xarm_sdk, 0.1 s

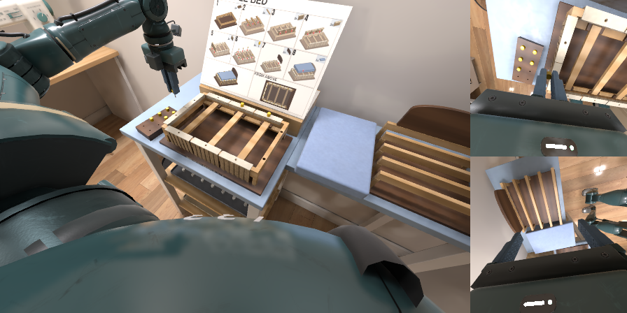R 548 -258 350, 0 -1 -100, -100 0 0, 110. L 441 476 147, 0 0 -100, 1 -100 0, 10. Base. Head 31 52. Camera 94 39 466, 53 32 -78, 52 -85 0
right.set_servo_cartesian([548.3, -257.8, 349.7, -179.9, -0.3, -89.8])
right.set_gripper_position(850)
left.set_servo_cartesian([441.0, 475.5, 146.7, -179.9, 0.3, 0.3])
left.set_gripper_position(80)
base.move(0.0, 0.0, 0.0)
head.move(31.4, 51.6)

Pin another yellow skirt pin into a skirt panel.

right.set_servo_cartesian([548.2, -257.8, 350.1, -179.9, -0.3, -89.8])
left.set_servo_cartesian([482.7, 443.2, 145.8, -179.9, 0.1, 0.3])
left.set_gripper_position(2)
base.move(0.1, -0.1, 0.0)
